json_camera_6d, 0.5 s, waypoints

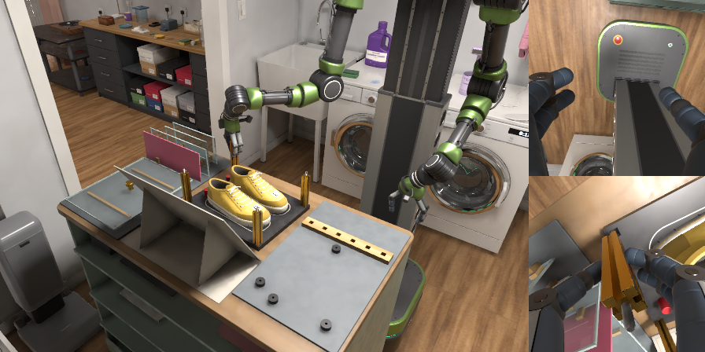R -119 -99 1538, 3 86 51, 49 43 -76, 21, tips 0 -17 144, 12 15 145, -12 28 146. L 511 137 1462, 0 83 55, -81 -32 49, 83, tips 0 51 145, 12 -49 147, -12 -50 146. Base. Camera 1748, 0 -83 -55
{"right": {"position": [-0.119, -0.099, 1.538], "rotation": [0.873, -0.275, 0.403, 0.486, 0.432, -0.760], "gripper": 0.021, "thumb": [0.000, -0.017, 0.144], "index": [0.012, 0.015, 0.145], "middle": [-0.012, 0.028, 0.146]}, "left": {"position": [0.511, 0.137, 1.462], "rotation": [-0.589, 0.449, -0.672, -0.808, -0.323, 0.493], "gripper": 0.083, "thumb": [0.000, 0.051, 0.145], "index": [0.012, -0.049, 0.147], "middle": [-0.012, -0.050, 0.146]}, "base": [0.000, 0.000, 0.000]}

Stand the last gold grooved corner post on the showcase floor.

{"right": {"position": [-0.119, -0.096, 1.539], "rotation": [0.873, -0.269, 0.406, 0.486, 0.432, -0.759], "gripper": 0.007, "thumb": [0.000, -0.010, 0.142], "index": [0.012, 0.006, 0.143], "middle": [-0.012, 0.028, 0.146]}, "left": {"position": [0.511, 0.137, 1.462], "rotation": [-0.589, 0.449, -0.671, -0.808, -0.324, 0.492], "gripper": 0.084, "thumb": [0.000, 0.051, 0.145], "index": [0.012, -0.049, 0.147], "middle": [-0.012, -0.050, 0.146]}, "base": [0.000, 0.000, 0.000]}
